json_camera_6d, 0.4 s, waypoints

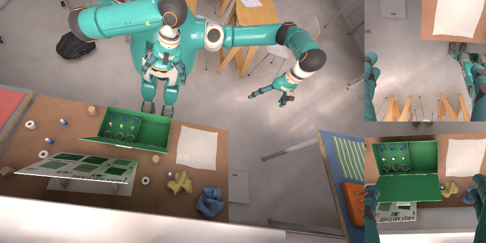R -66 -168 614, -19 42 89, 98 17 12, 126, tips 0 -75 146, 12 74 147, -12 74 147. L 380 -99 754, -18 43 89, -98 -18 -12, 126, tips 0 75 145, 12 -74 147, -12 -74 147. Base. Camera 1028, 18 -43 -89
{"right": {"position": [-0.066, -0.168, 0.614], "rotation": [0.103, -0.890, 0.445, 0.977, 0.174, 0.122], "gripper": 0.126, "thumb": [0.000, -0.075, 0.146], "index": [0.012, 0.074, 0.147], "middle": [-0.012, 0.074, 0.147]}, "left": {"position": [0.380, -0.099, 0.754], "rotation": [-0.104, 0.887, -0.449, -0.977, -0.175, -0.119], "gripper": 0.126, "thumb": [0.000, 0.075, 0.145], "index": [0.012, -0.074, 0.147], "middle": [-0.012, -0.074, 0.147]}, "base": [0.000, 0.000, 0.000]}

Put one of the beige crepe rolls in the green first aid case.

{"right": {"position": [-0.065, -0.168, 0.615], "rotation": [0.104, -0.888, 0.448, 0.977, 0.175, 0.119], "gripper": 0.126, "thumb": [0.000, -0.075, 0.146], "index": [0.012, 0.074, 0.147], "middle": [-0.012, 0.074, 0.147]}, "left": {"position": [0.381, -0.098, 0.756], "rotation": [-0.104, 0.888, -0.447, -0.977, -0.174, -0.120], "gripper": 0.126, "thumb": [0.000, 0.075, 0.145], "index": [0.012, -0.074, 0.147], "middle": [-0.012, -0.074, 0.147]}, "base": [0.003, -0.009, 0.000]}
